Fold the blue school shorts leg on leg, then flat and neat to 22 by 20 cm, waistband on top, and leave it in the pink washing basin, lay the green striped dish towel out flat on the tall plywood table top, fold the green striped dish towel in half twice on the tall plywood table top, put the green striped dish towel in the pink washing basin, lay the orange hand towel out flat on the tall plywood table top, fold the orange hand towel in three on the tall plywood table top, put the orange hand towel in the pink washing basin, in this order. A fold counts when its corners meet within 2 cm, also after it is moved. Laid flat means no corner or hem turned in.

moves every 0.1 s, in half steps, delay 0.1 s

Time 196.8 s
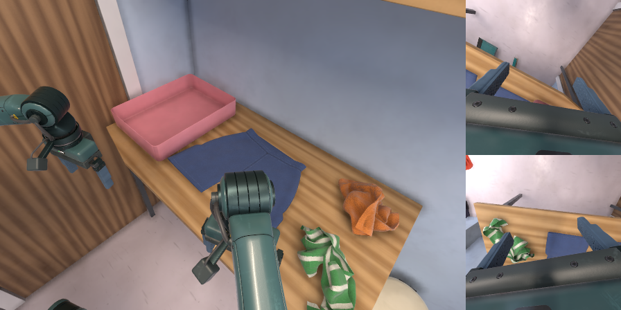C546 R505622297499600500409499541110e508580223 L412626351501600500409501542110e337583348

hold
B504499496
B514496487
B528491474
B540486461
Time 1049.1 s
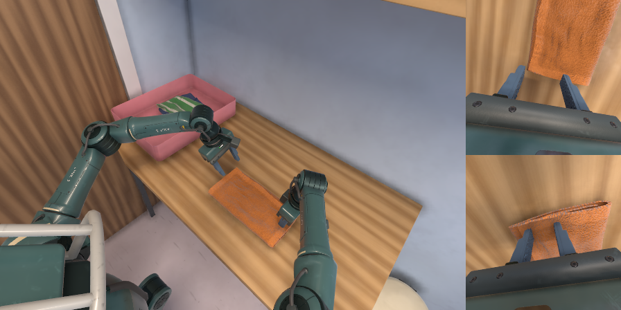C546 R545676348490599510430500429031e531616271 L501657388537593501432528432061e408624385

R502506504
R502504504499500502496
R504504505
R504506505
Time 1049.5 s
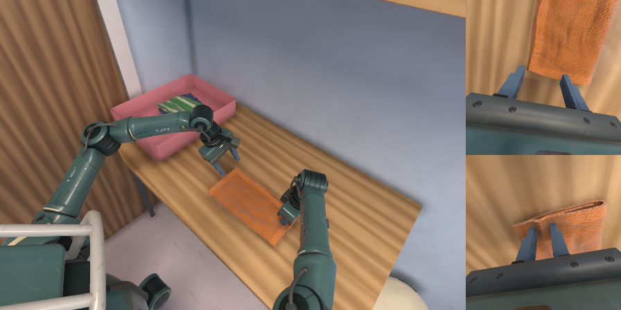C546 R546676349489599510430500429023e530616272 L501657388537593501432528432061e408624385

hold
hold
hold
R500506500499500497505
R498506499
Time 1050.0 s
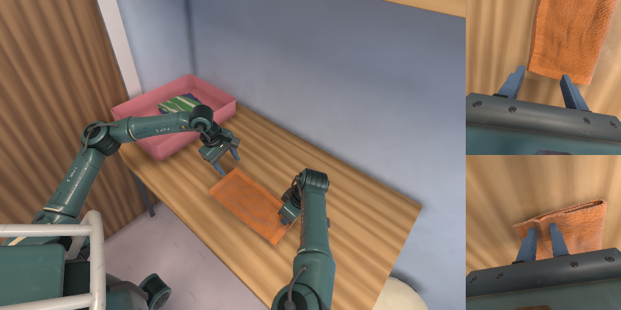C546 R546676349490599510430500429027e530616272 L501657388537593501432528432061e408624385

R497504498500500500505
R495504497
R495506497500500500505
R496506495
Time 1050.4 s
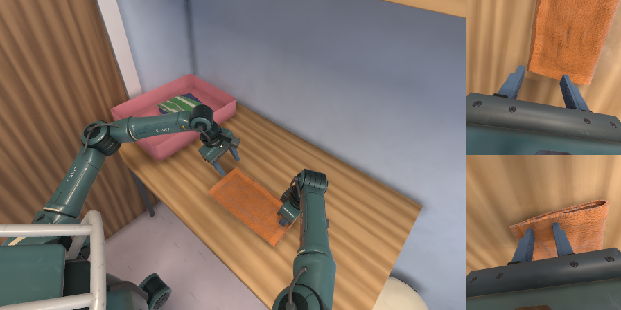C546 R546676349490599510430500429036e530616271 L501657388537593501432528432061e408624385

hold
hold
hold
R500494500
R498488499499498502508
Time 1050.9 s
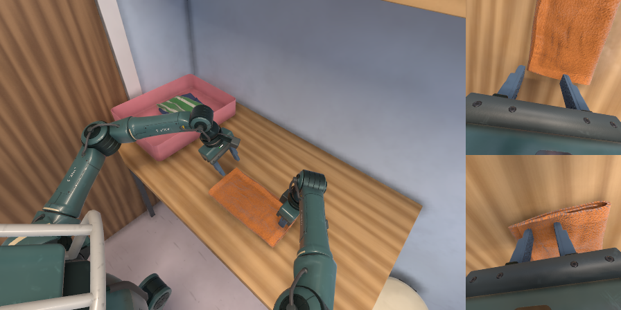C546 R546676349491599510430501429036e530615271 L501657388537593501432528432061e408624385

R497484498498498503500
R496484495496500502515
R490486489496500502500
R482490483495500504511
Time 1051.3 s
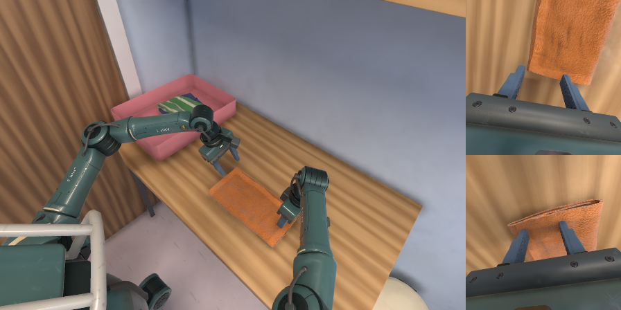C546 R544673347489599508430498428054e530614271 L501657388537593501432528432061e408624385

R478494475495500504500
R477496472495500504507
R479498476497500505500
R482502483497500505500
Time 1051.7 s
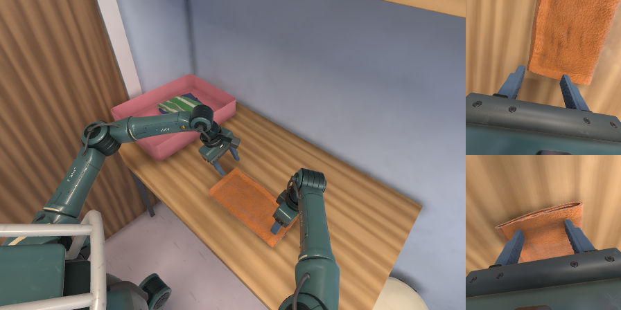C546 R540672342485599505430493429070e531612266 L501657388537593501432528432061e408624385

R490510489
R496514495
R499512497
hold
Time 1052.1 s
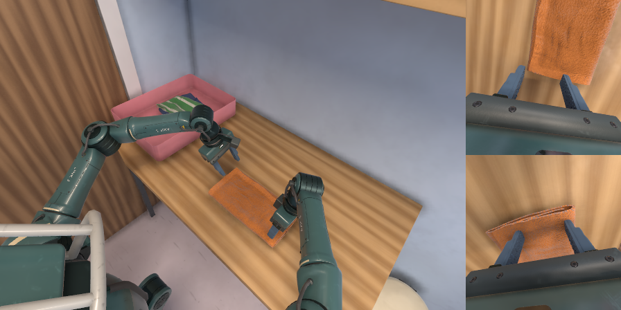C546 R538674341484599504430492429070e532612265 L501657388537593501432528432061e408624385

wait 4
R501500503
hold
hold
hold
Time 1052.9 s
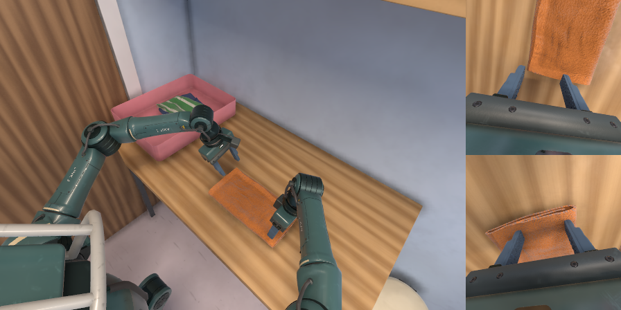C546 R538674341484599504430492429070e532612265 L501657388537593501432528432061e408624385

R500502500
R500506500
R500508500
R500510500
R500510500499500497500
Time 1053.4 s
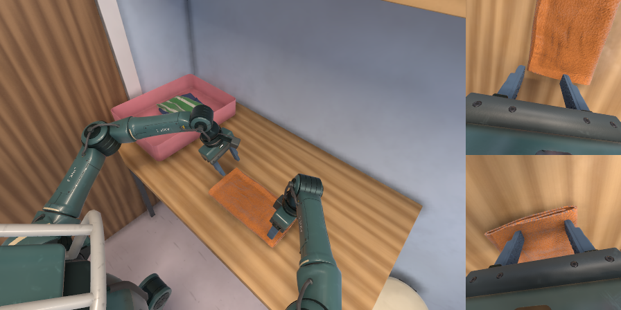C546 R538675341484599504430492429070e532613265 L501657388537593501432528432061e408624385

R500510500
R500498500500500500500
hold
hold
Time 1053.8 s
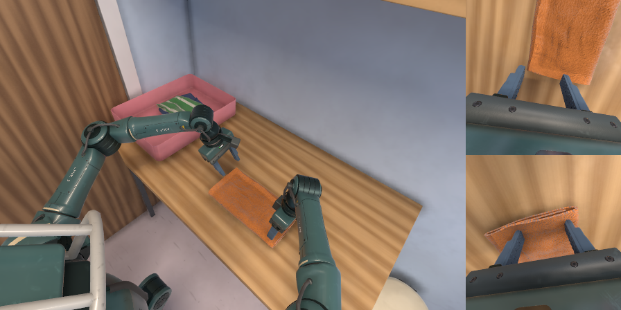C546 R538675341485599505430493429070e532612265 L501657388537593501432528432061e408624385

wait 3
R500502500
hold
R500504500
hold
R500504500
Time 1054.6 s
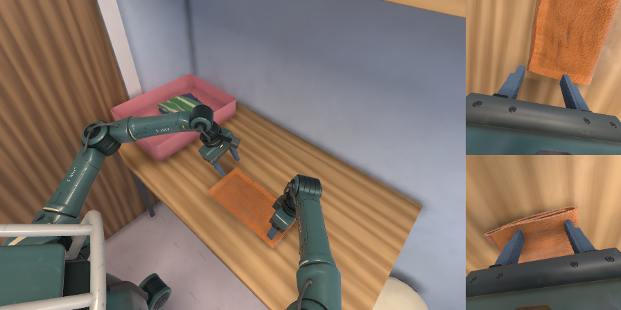C546 R538676341485599505430493429070e532613265 L501657388537593501432528432061e408624385

R500504500
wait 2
R500504500499500502495
R501504503
R501504503500500500496
R502504504
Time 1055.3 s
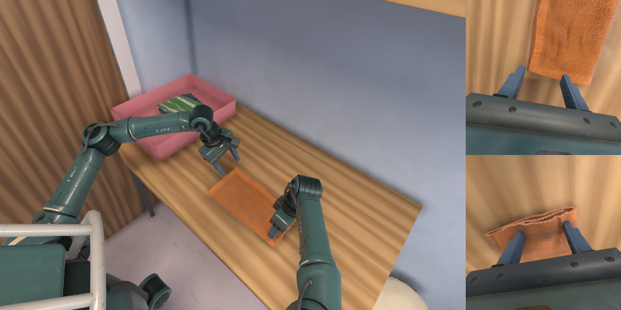C546 R539676342485599505430493429061e532613266 L501657388537593501432528432061e408624385

R502504504499500502496
R502504504
R501504503
hold
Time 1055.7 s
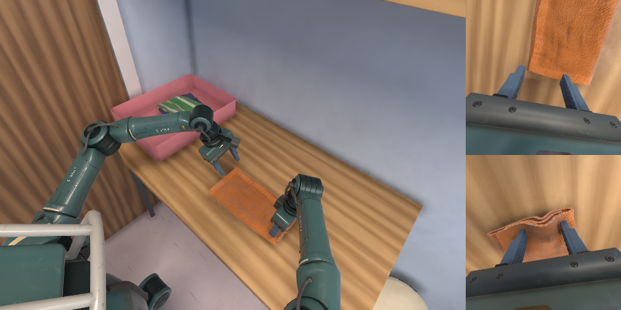C546 R539676342485599505430493429057e532613266 L501657388537593501432528432061e408624385

hold
hold
R500504500500500500505
hold
R499504497500500500505
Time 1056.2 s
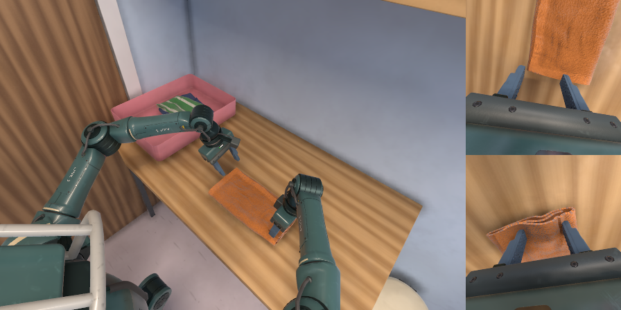C546 R539676342485599505430493429062e532613266 L501657388537593501432528432061e408624385

R498504496
R496504495498500499505
R496504495
R496504495
